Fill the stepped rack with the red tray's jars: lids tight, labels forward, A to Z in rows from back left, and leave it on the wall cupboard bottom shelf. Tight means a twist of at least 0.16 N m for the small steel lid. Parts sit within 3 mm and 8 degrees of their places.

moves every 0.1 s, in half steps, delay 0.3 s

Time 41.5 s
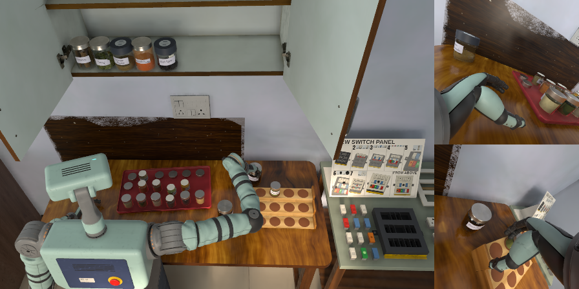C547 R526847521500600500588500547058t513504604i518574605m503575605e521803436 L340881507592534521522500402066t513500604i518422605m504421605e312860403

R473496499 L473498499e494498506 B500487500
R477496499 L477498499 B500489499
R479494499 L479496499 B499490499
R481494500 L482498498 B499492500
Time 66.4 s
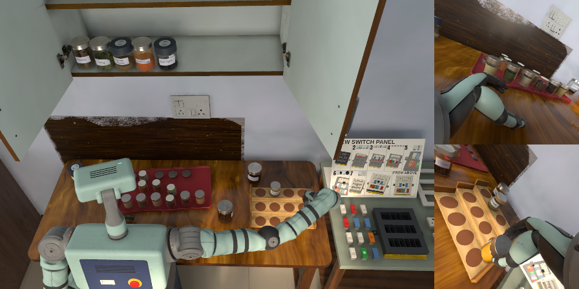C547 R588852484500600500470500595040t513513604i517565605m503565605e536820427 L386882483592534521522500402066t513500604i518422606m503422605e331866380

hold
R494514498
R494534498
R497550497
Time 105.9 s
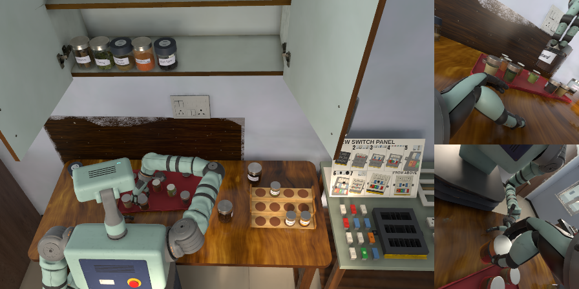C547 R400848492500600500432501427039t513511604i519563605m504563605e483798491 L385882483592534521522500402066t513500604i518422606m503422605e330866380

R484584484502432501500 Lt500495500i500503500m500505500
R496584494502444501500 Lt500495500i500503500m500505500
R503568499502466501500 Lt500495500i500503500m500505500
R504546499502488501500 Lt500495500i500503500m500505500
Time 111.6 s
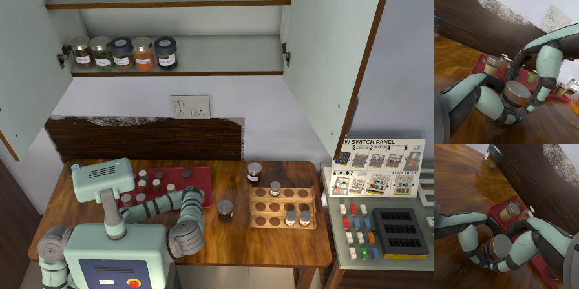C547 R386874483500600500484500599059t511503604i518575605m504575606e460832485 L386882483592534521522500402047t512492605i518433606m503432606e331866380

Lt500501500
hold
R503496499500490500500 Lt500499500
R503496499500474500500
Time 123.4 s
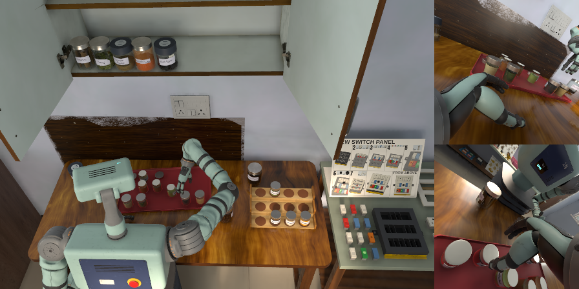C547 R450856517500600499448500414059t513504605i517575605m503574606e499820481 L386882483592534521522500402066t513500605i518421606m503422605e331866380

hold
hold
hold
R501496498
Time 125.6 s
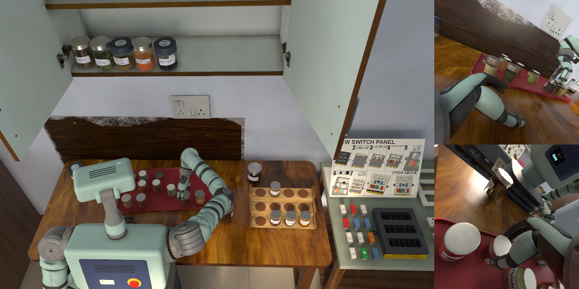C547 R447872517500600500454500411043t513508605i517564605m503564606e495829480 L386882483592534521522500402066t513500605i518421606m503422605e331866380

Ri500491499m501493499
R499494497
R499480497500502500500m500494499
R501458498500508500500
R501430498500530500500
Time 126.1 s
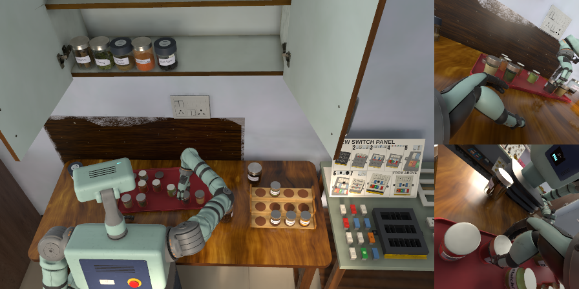C547 R447872517500600500454500411041t513511604i518564605m504564605e495829480 L386882483592534521522500402066t513500605i518421606m503422605e331866380

R501404498500552500500
R503388499500568500500
R511388497499578502500e558462471
R546412496499582502500e571474450
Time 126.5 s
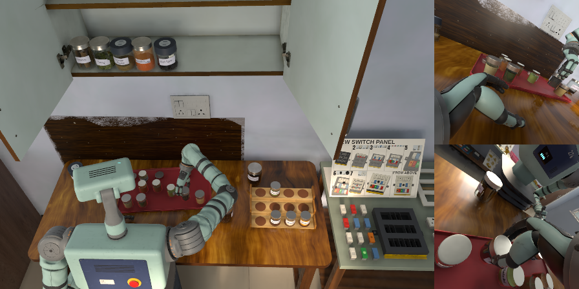C547 R447864518500600500445500416041t513511604i518563605m503564606e499824480 L386882483592534521522500402066t513500605i518421606m503422605e331866380

R581442497499584502500
R602470496499582502500
R614490491499582502500
R614496485500582500500
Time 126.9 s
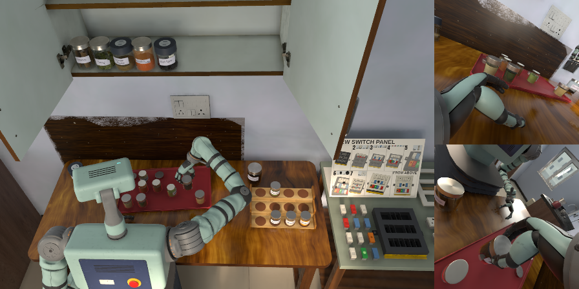C547 R454841517500600501406501467041t513511604i518563605m503564606e513815472 L386882483592534521522500402066t513500605i518421606m503422605e331866380

R613496478498582499500
R612498474498580499500
R605498469500576500500
R574496474500556500500
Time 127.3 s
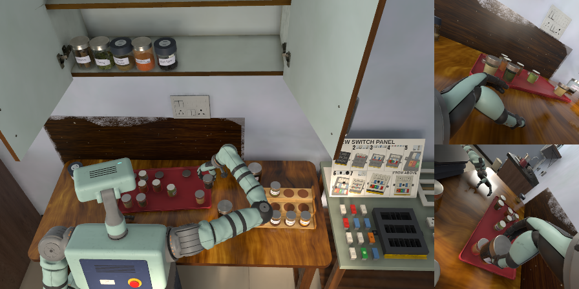C547 R479839515500600500405500531041t513511604i518563605m503564606e531810449 L386882483592534521522500402066t513500605i518421606m503422605e331866380

R544496481500536500500
R535498484501528498500
R530498485499524497500
R527496482498524499500
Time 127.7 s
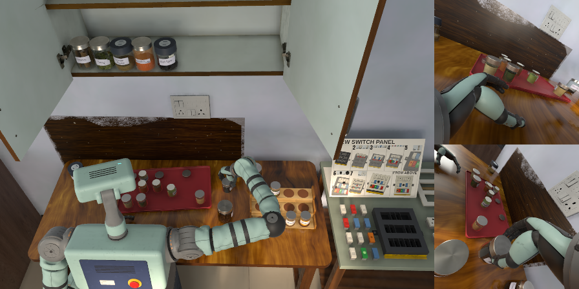C547 R499839510499600500431499572041t513511604i518563605m503564606e538793426 L386882482592534521522500402066t513500605i518421606m503422605e331866380

R532496481500526500500
R554498469500542500500
R581498453498566499500
R596496439499580497500
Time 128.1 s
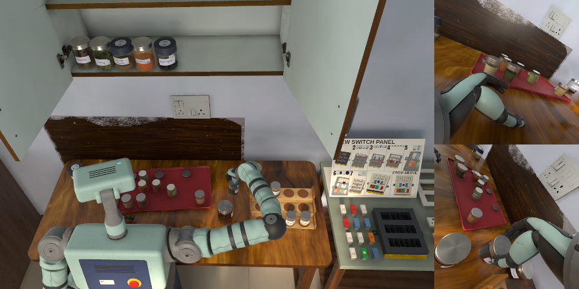C547 R506839507499600500447500585041t513511604i518563605m503564606e538786419 L386882483592534521522500402066t513500605i518421606m503422605e331866380

R596496433499584497500
R583516439499582497500
R568544449499580497500
R540558467499564497500
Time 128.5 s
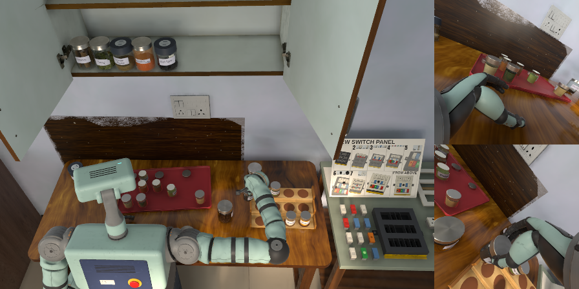C547 R525839496499600500495500600041t513511604i518563605m503564606e539799403 L386882483592534521522500402066t513500605i518421606m503422605e331866380

R515558486501544498500
R501538496501526498500
hold
R497498497
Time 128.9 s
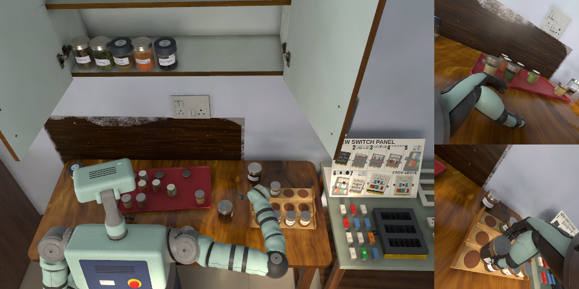C547 R538849487500600500546500589041t513511604i518563605m503564606e537802393 L386882483592534521522500402066t513500605i518421606m503422605e331866380

hold
hold
hold
hold
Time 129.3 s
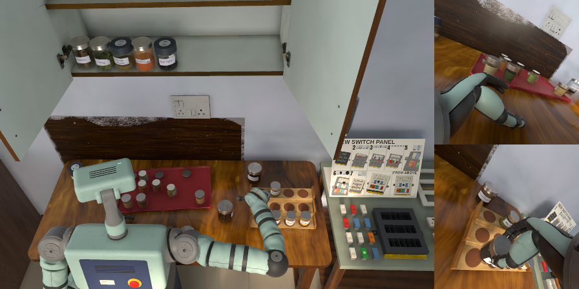C547 R538853487500600500553499585041t513511604i518563605m503564606e538802394 L386882483592534521522500402066t513500605i518421606m503422605e331866380

R496496499
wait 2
R498512499499514502500
R497532501499528502500
R497550501500540500500
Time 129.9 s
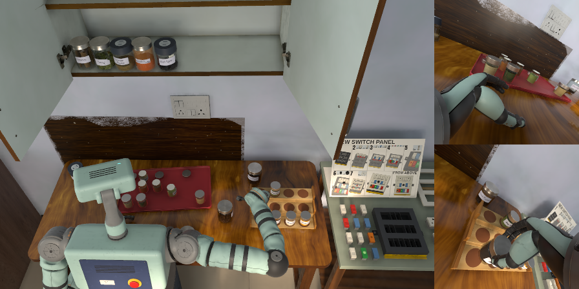C547 R537853487500600500553499585041t513511604i518563605m503564606e538802394 L386882483592534521522500402066t513500605i518421606m503422605e331866380

R497560501500546500500
R498550499500532500500
R499534497500514500500t500510499i499494499m501496499
R499524496t500503500i500498500m500499500
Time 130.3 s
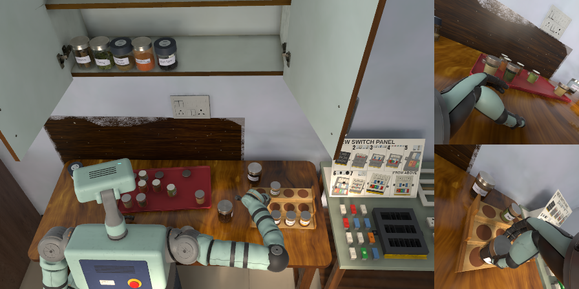C547 R537858488499600500565501576041t513511604i518563605m503564606e539801399 L386882483592534521522500402066t513500605i518421606m503422605e331866380

R499516497t500499500i500501500m500501500
R496508499t500499500i500501500m500501500
Rt500499500i500502500m500502500
R499496497t500498500i500503500m500503500
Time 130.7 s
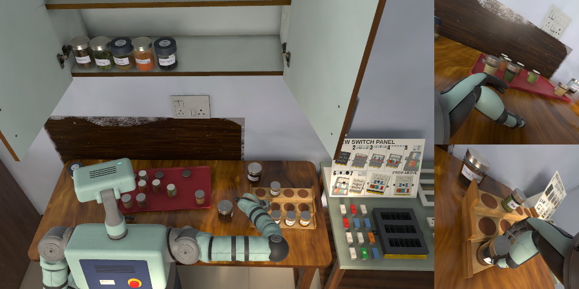C547 R537870488499600500579501562041t513510604i518564605m504564606e539800406 L386882483592534521522500402066t513500605i518421606m503422605e331866380

Rt500495500i500507500m500507500
Rt500493500i500509500m500509500
Rt500496500
Rt500499500
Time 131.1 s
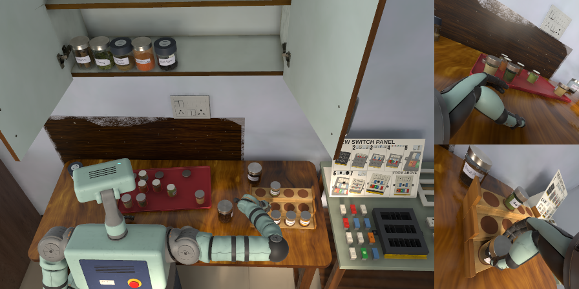C547 R537872488499600500579501562046t513508604i518566605m503566606e539800406 L386882483592534521522500402066t513500605i518421606m503422605e331866380

Rt500501500
Rt500504500i500498500m500497500
R496496499t500506500i500496500m500495500
R494496498i500496500
Rt500505500i500495500m500495500
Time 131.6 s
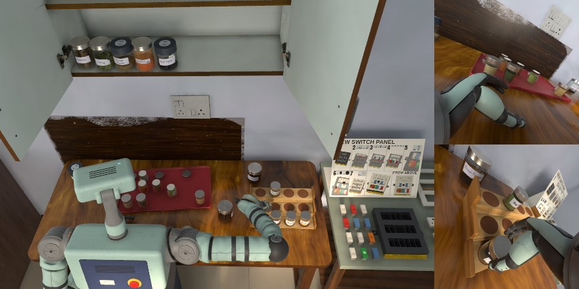C547 R537872488499600500579501562059t513503604i518575605m503575606e539800406 L386882483592534521522500402066t513500605i518421606m503422605e331866380

R497496497t499505500i500495500m500495500
Ri500495500m500494500
Rt500504500i500495500m500494500
Rt500499500i500495500m500499500
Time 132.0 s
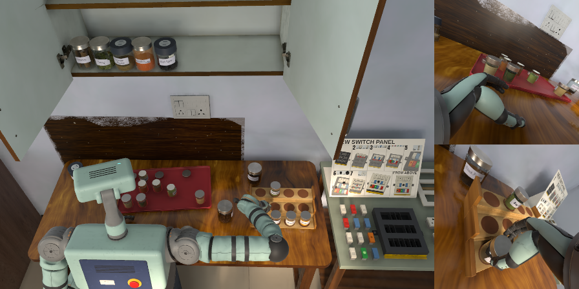C547 R537872488499600500578501562049t513509604i518570605m503570606e539800406 L386882483592534521522500402066t513500605i518421606m503422605e331866380

Rt500501500i500499500m500499499
Rt500506500i500498500m500497499
Rt501512499i499495499m500496499
Rt501514498i499493499m500495499
hold
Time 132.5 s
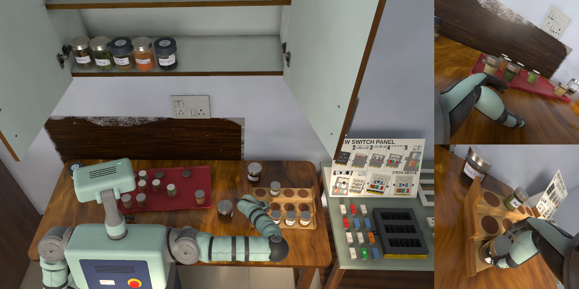C547 R537872488499600500579501562043t513509605i518565606m503566606e539800406 L386882483592534521522500402066t513500605i518421606m503422605e331866380

R500492500t500511499i500493499m500494499
R501490498501498498500t500507499i500496499m500496499
R501494498t500502500i500499500m500499500
R501500498t500499500i500501500m500501500
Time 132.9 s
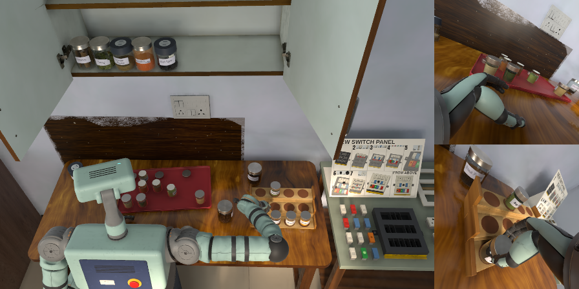C547 R537872488499600500578501562041t513512604i518565605m503565605e539800406 L386882483592534521522500402066t513500605i518421606m503422605e331866380

R501502498i500501500m500502500
Rt500499500i500502500m500502500
R498496499t500498500i500503500m500503500
Rt500495500i500507500m500506500
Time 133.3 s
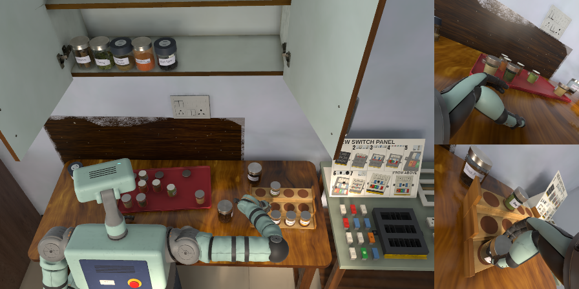C547 R537872488500600500578500563043t513510605i518566605m503566606e539800406 L386882483592534521522500402066t513500605i518421606m503422605e331866380

Rt500493500i500507500m500507500
Rt500496500
hold
Ri500501500
R499492497500498500500
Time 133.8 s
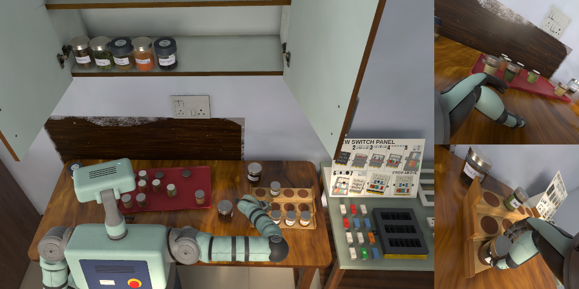C547 R537872488500600500578500563054t513506605i518572605m503572606e539801406 L386882483592534521522500402066t513500605i518421606m503422605e331866380

R499472497500490500500
R498450499500478500500
R491436501500454500500
R484432505500432500500
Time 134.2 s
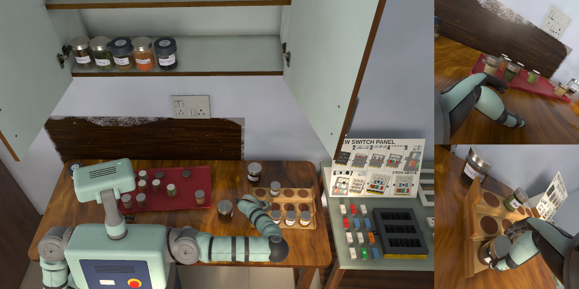C547 R537871488500600500577500564058t513504605i518574605m503575606e539800406 L386882483592534521522500402066t513500605i518421606m503422605e331866380

R470442513500424500500
R458458524502422501500
R450476530502420501500
R446490531500420500500
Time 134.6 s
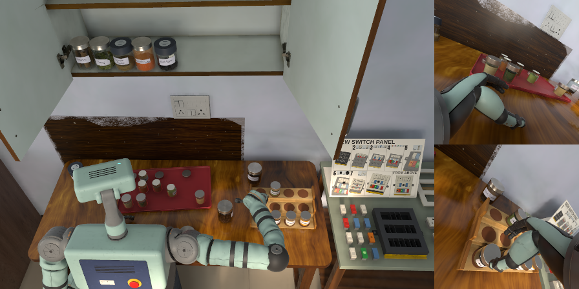C547 R536859488500600499552501585058t513504605i518574605m503575606e538799397 L386882483592534521522500402066t513500605i518421606m503422605e331866380

R444494530500422500500
R442494529501422503500e505496554
R442496529501420503500e504500564
R444496530500420500500e503504575
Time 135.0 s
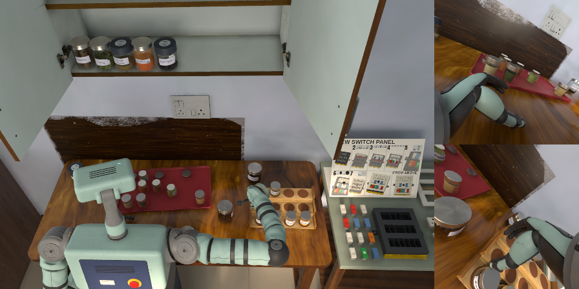C547 R526854495500600499494501600058t513504605i518574605m503575606e539797400 L386882483592534521522500402066t513500605i518421606m503422605e331866380

R444496528500422500500e500528576 Le502500501
R444496528499422502500
R443496527499420502500
R441496527502420501500
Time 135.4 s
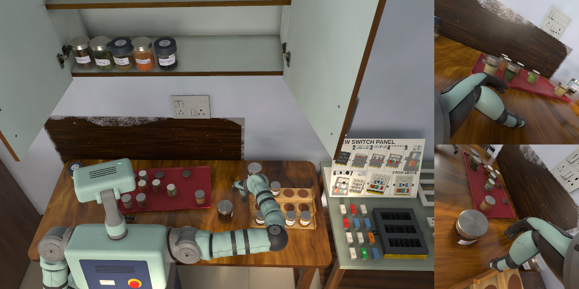C547 R512854502501600500433501574058t513504605i518574605m503575606e539796414 L386882483592534521522500402066t513500605i518421606m503422605e331867380

R439496524502422501500
R438496522500422500500
R437496519500422500500
R432494520501424498500
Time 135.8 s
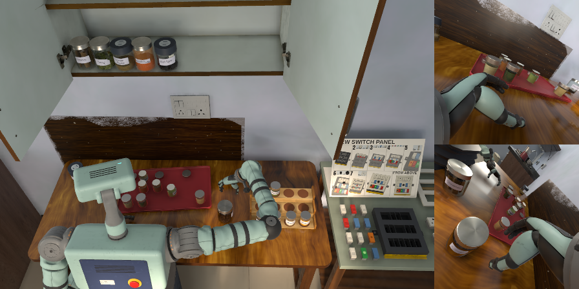C547 R501854508500600500404500528058t513504605i518574605m503575606e537810433 L386882483592534521522500402066t513500605i518421606m503422605e331866380

R415494522501434498500
R396496527500448500500
R385496529500470500500
R377496529501490498500
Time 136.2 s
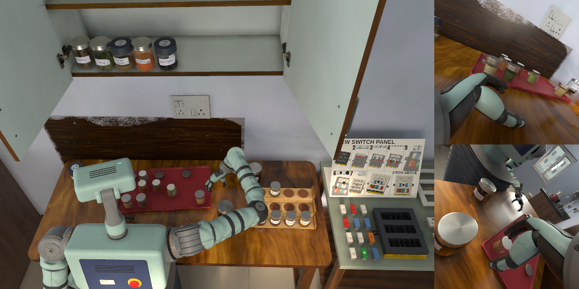C547 R484854514499600500407499463058t513504605i518574605m503575606e527816454 L386882483592534521522500402066t513500605i518421606m503422605e331866380

R374496519
R372496512
R373496509
R372496504501502503500
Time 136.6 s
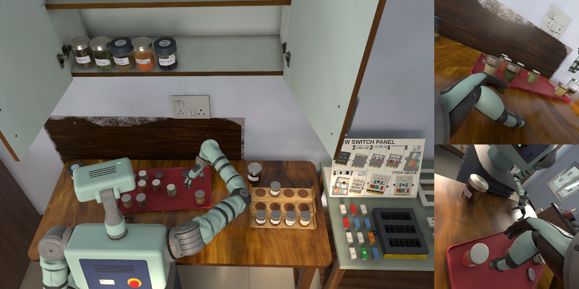C547 R458854520500600499417500445058t513504605i518574605m503575606e512819472 L386882483592534521522500402066t513500605i518421606m503422605e331866380

R372496500
R372496498
R373496490e410514525
R373496483
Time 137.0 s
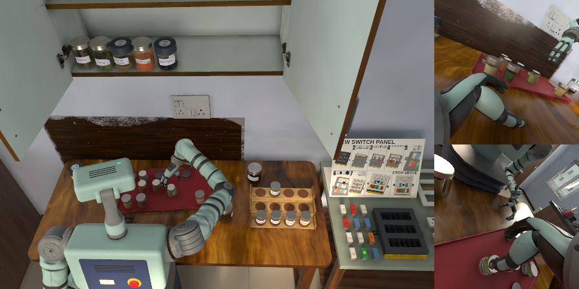C547 R434853522501600499417500445058t513504605i518574605m503575606e496821482 L386882483592534521522500402066t513500605i518421606m503422605e331866380

R375498478
R377498476
R384506476
R396516478
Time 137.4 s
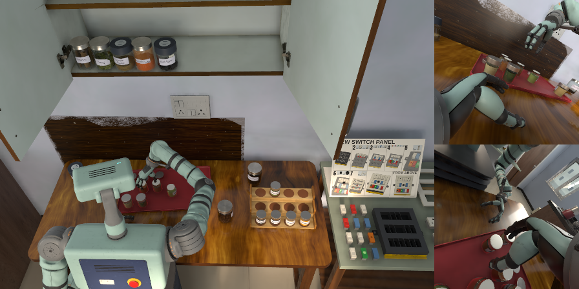C547 R401853520501600499417500445058t513504605i518574605m503575606e475823489 L386882483592534521522500402066t513500605i518421606m503422605e331866380

R431528486
R466536493
R491524497
hold
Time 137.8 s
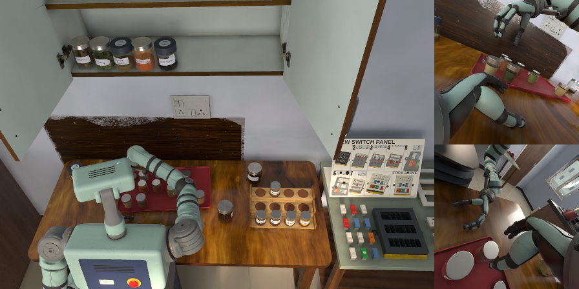C547 R377856515501600499417500445058t513504605i518574605m503575606e455822489 L386882483592534521522500402066t513500605i518421606m503422605e331866380

hold
R503498499
hold
hold
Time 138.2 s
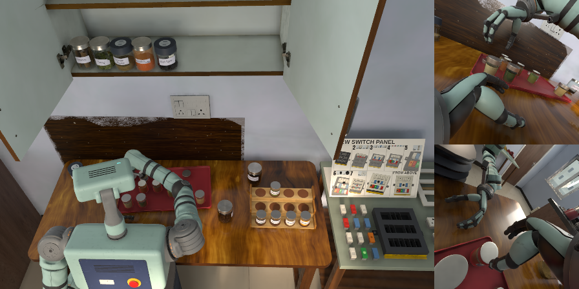C547 R374861515500600500416500445058t513504605i518574605m503575606e451824488 L386882483592534521522500402066t513500605i518421606m503422605e331866380

R504496499
hold
R505498497
hold
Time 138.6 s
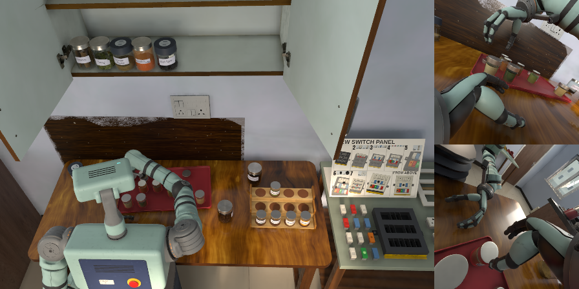C547 R374861515500600500416500446058t513504605i518574605m503575606e451825488 L386882483592534521522500402066t513500605i518421606m503422605e331866380

hold
R501496498
R501504498500494500500
R501518498500484500500
R503530499500478500500t500505500i500496500m500495500
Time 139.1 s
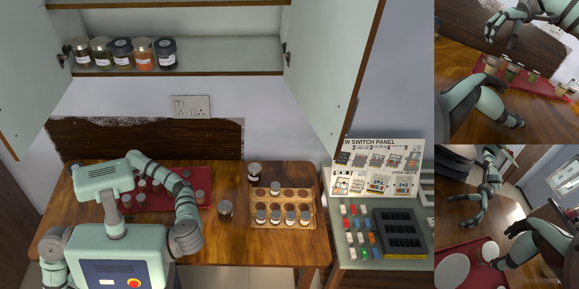C547 R375861515500600500416500446058t513504605i518574605m503575606e452825488 L386882483592534521522500402066t513500605i518421606m503422605e331866380

R501536496500478500500
R501536496502484501500i500496500m500495500
R503528499t500504500i500496500m500495500
R503516499t500504500i500495500m500494500
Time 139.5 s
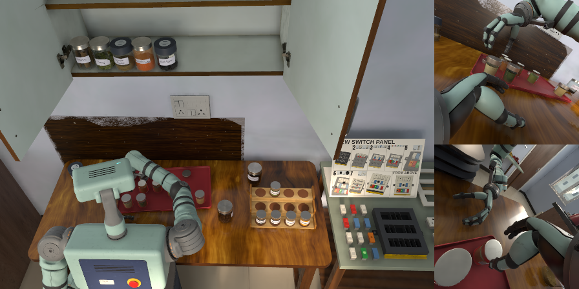C547 R375865515500600499422499437056t513505605i518574605m503574606e448825487 L386882483592534521522500402066t513500605i518421606m503422605e331866380

R501506496t500504500i500495500m500494500
Rt500499500i500495500m500494500
Rt499500500i500499500m500499500
Rt500506499i500498499m501499499
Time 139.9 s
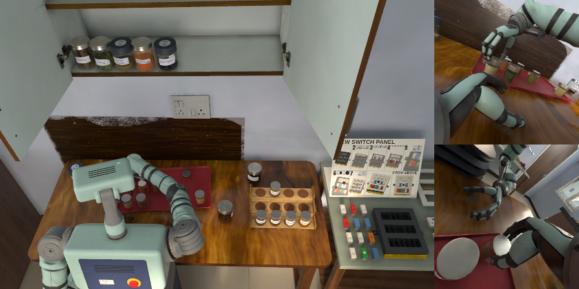C547 R375872515500600500427500432046t513510605i518569605m503568606e445827485 L386882483592534521522500402066t513500605i518421606m503422605e331866380

Rt500512499i500496499m501498499
R503496499t501514498i500493499m500496499
hold
Rt501513498i499491499m500494498
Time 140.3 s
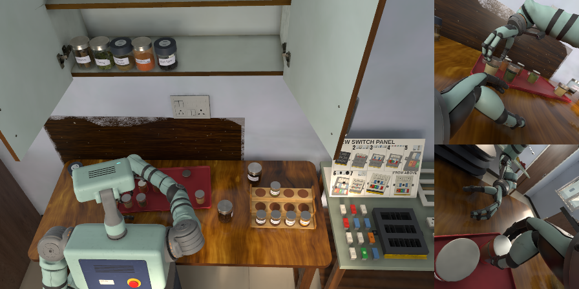C547 R375872515500600500427500432043t513509605i518565605m503564606e445828485 L386882483592534521522500402066t513500605i518421606m503422605e331866380

Rm500494499
hold
hold
hold
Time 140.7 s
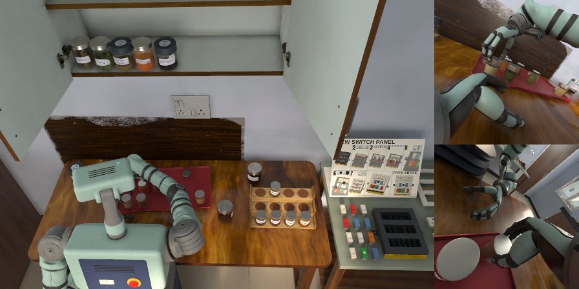C547 R375872515500600500427500432041t513512604i518565605m503564605e445828485 L386882483592534521522500402066t513500605i518421606m503422605e331866380

R501476496500502500500
R501454496500506500500
R503426499500518500500
R503400499500530500500
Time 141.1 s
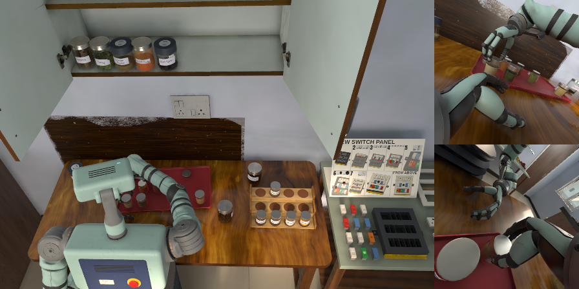C547 R375872515500600500427500432041t513512604i517565605m503564606e445828485 L386882483592534521522500402066t513500605i518421606m503422605e331866380

R503380497500540500500
R507372498500550500500
R538388500498554499500
R573414501497554501500
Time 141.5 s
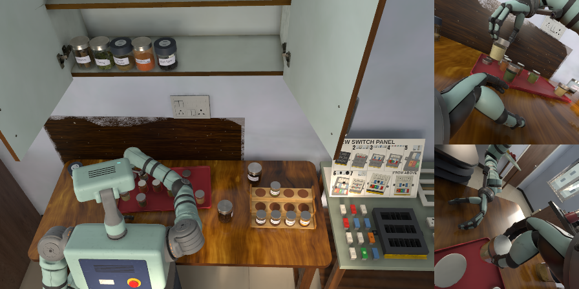C547 R375854515500600500416500446041t513512604i517565605m503564606e451823489 L386882483592534521522500402066t513500605i518421606m503422605e331866380

R606452503499554502500
R628484502497554501500
R636498503498554499500
R637500505498554499500
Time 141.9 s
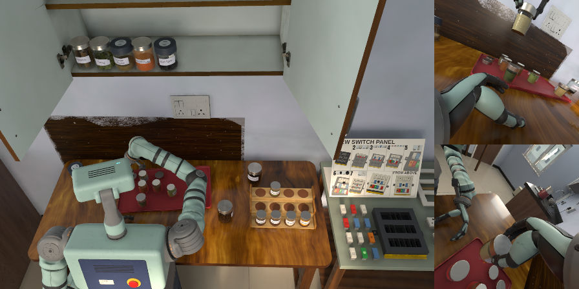C547 R386832515500600501401500484041t513512604i517565605m503564606e467812492 L385882483592534521522500402066t513500605i518421606m503422605e331866380

R636498503498554499500
R635498500498554499500
R635500498498554499500e600486419
R634500496497554497500e590482412
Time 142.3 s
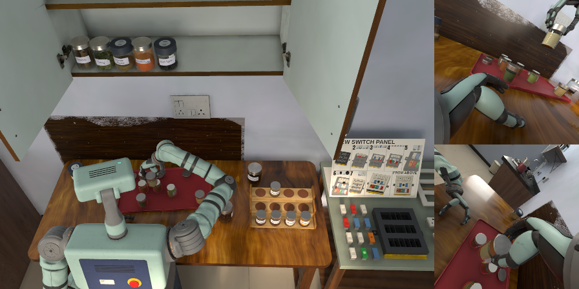C547 R416832516499600501404499526040t513512604i517565605m503564606e497812484 L386882483592534521522500402066t513500605i518421606m503422605e331866380

R634500496499554497500
R636498496499554497500
R635500494498554499500
R635500494499554497500
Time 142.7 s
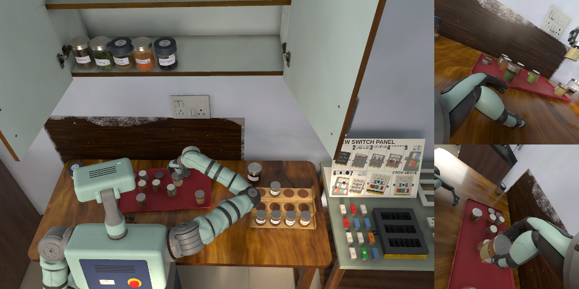C547 R445832516499600501423499563040t513512604i517565605m503564606e521808466 L386882483592534521522500402066t513500605i518421606m503422605e331866380

R636498490499556497500
R635496488499556497500
R633496485499554497500
R632496484499554497500
